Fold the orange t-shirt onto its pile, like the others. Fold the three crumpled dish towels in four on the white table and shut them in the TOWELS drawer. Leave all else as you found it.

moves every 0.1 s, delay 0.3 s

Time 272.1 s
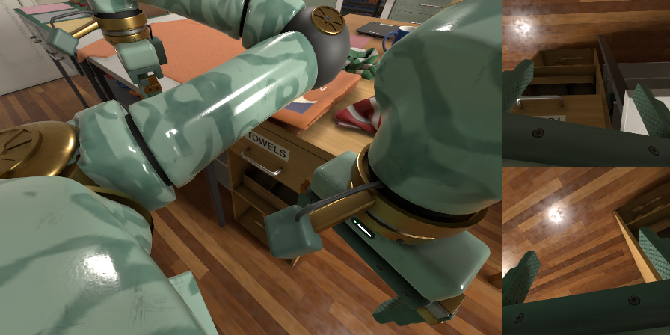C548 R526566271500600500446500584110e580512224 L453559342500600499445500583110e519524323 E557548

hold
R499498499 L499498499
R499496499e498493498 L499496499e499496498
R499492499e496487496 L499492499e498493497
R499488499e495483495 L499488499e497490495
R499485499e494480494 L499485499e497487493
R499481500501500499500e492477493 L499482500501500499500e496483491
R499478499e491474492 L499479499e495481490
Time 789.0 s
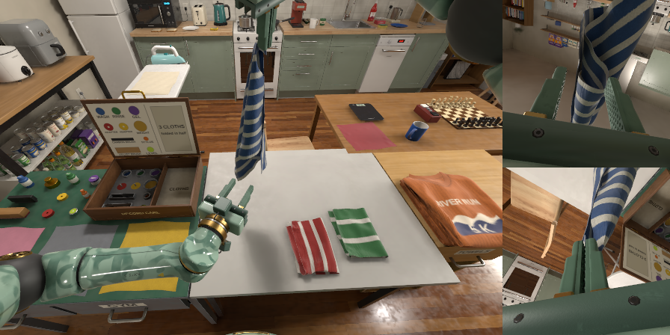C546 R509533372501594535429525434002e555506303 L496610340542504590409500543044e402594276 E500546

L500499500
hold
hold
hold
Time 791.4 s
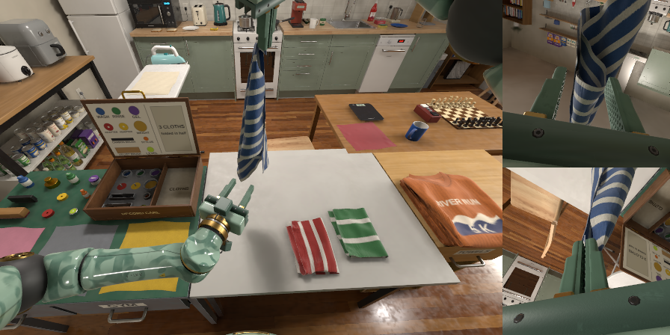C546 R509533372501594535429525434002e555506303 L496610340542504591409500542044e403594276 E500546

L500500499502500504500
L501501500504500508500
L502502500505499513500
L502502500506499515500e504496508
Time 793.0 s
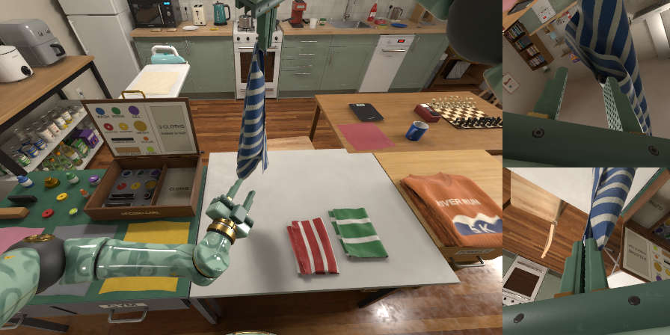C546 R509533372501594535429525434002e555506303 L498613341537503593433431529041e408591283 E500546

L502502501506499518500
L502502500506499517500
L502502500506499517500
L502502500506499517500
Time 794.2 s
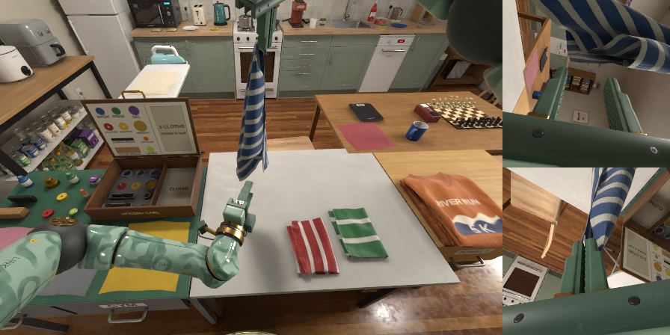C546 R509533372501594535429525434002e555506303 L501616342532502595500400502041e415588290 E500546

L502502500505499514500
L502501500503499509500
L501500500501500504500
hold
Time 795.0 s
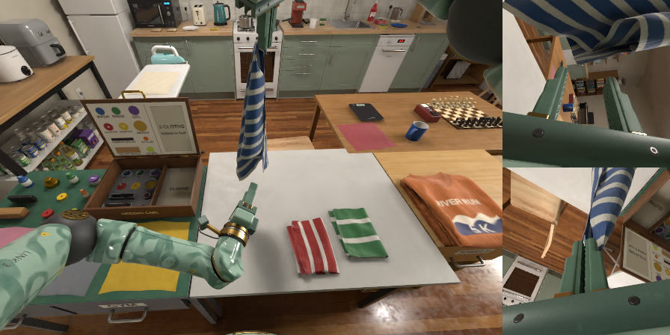C546 R509533372501594535429525434002e555506303 L502618342530502595530405492041e419586293 E500546

L500500500502499507500
L501500500503498512500
L502499501504498515500
L502499502504498516500e507495506
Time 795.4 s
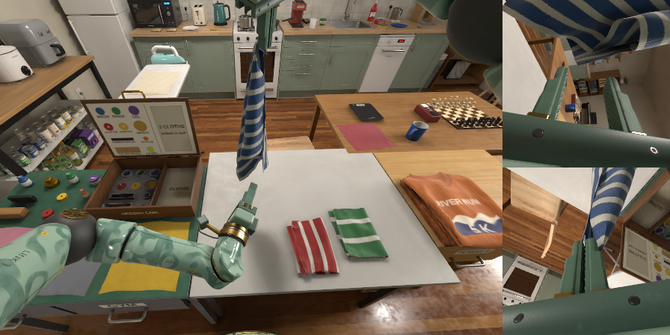C546 R509533372501594535429525434002e555506303 L502618342530502595534406491041e419586293 E500546

L501500502504498516500
L502500503503498517500
L503500504503498517500
L503499504504498517500
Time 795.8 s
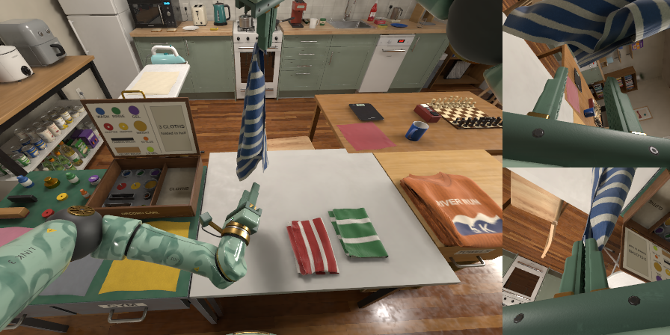C546 R509533372501594535429525434002e555506303 L502618343527503596553416487041e421585294 E500546

L503500504504498516500
L503500504504498516500e511495506
L503500505504498517500e512494506
L504500506503498517500e511495505
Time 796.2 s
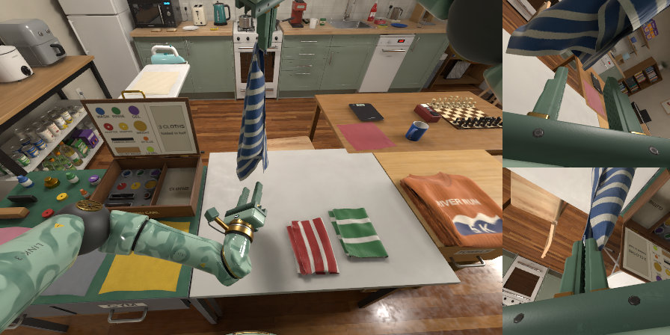C546 R509533372501594535429525434002e555506303 L503618344524503597572433485041e424584296 E500546

L503500506503497516500e511496504
L504499506504498516500
L504499507504498516497
L506500508503498516500
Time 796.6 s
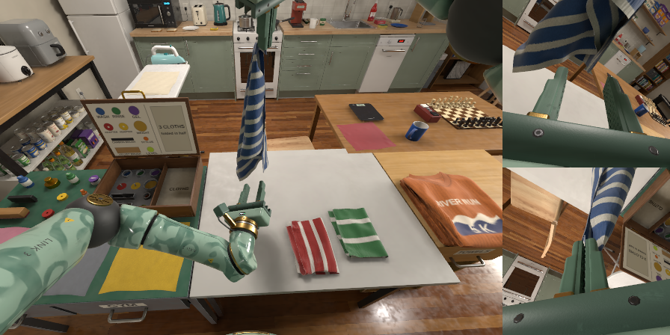C546 R509533372501594535429525434002e555506303 L505618347520503598587453484041e429582298 E500546

L507501510504498517496
L508500511504498517500
L507500512503498516500
L506500510502498512500
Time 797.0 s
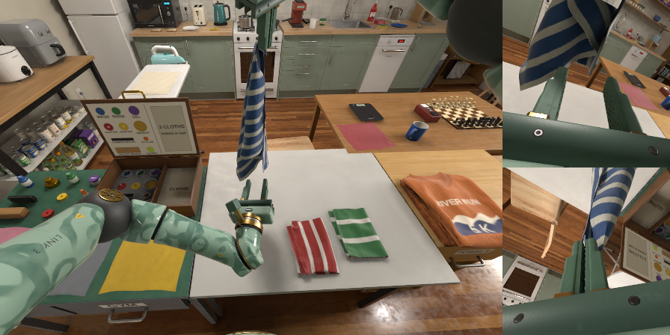C546 R509533372501594535429525434002e555506303 L507619350517502599596476484041e434580300 E500546

L504500507502499508500
L502500503501500505500
hold
L500500499500500500500
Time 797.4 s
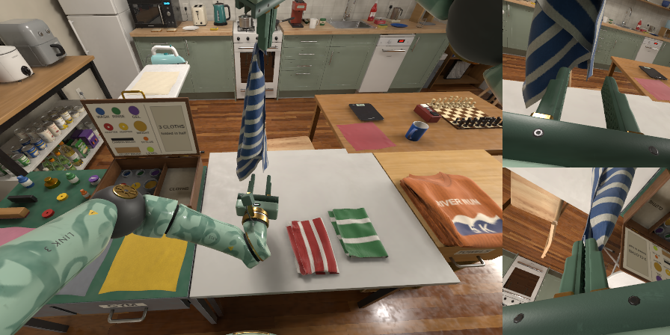C546 R509533372501594535429525434002e555506303 L510619355514500599599497486037e440579301 E500546

hold
hold
L500499502
L500500505500500500497
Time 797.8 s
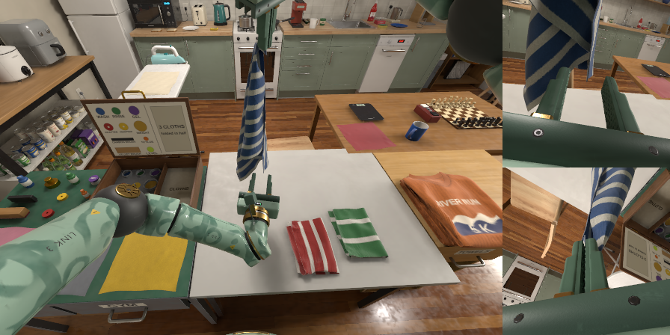C546 R509533372501594535429525434002e555506303 L510619355514500599599500486037e441578301 E500546

L501500509e506495503
L501500510
L501500511
L501500511500500500497
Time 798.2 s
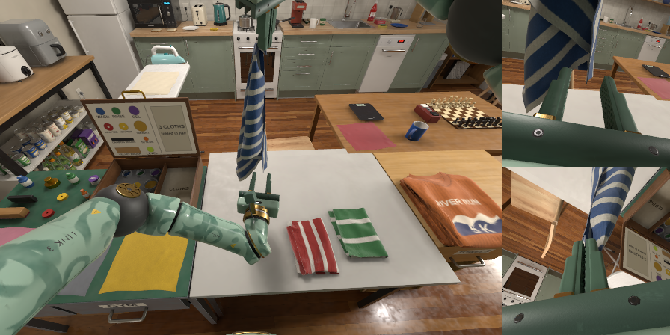C546 R509533372501594535429525434002e555506303 L510619357514500599599500486034e442578301 E500546

L502500512
L501500511
L501500509
L501500505499500499500
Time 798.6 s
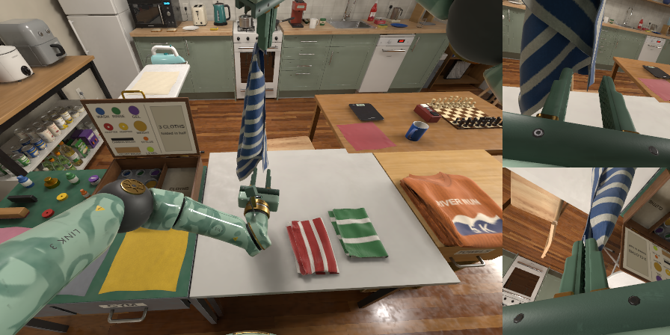C546 R509533372501594535429525434002e555506303 L511620362514499599599500486031e444576302 E500546

L501499502
hold
hold
hold
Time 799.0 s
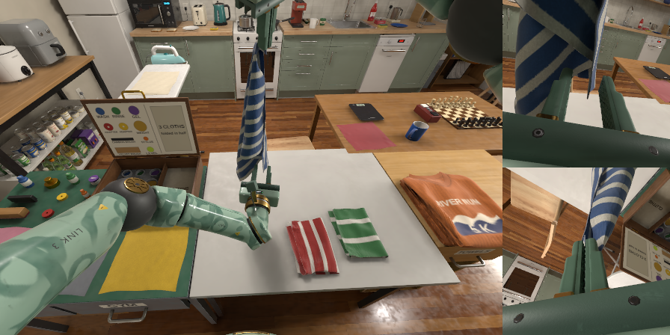C546 R509533372501594535429525434002e555506303 L511620365514500599599499486031e446575302 E500546

L499500500500499500492
hold
L500500499
hold
L500499499500501500493
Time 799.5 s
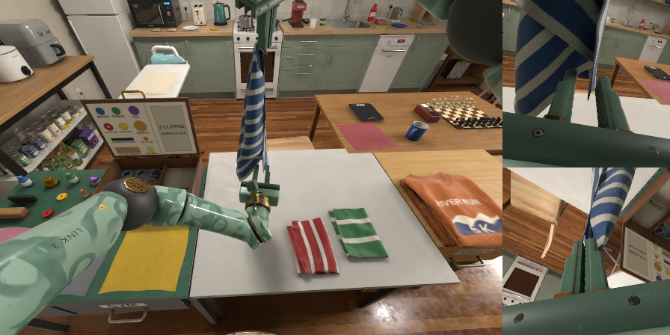C546 R509533372501594535429525434002e555506303 L511620365513500599599499487023e446575303 E500546

hold
hold
hold
L501500500501500500484
hold
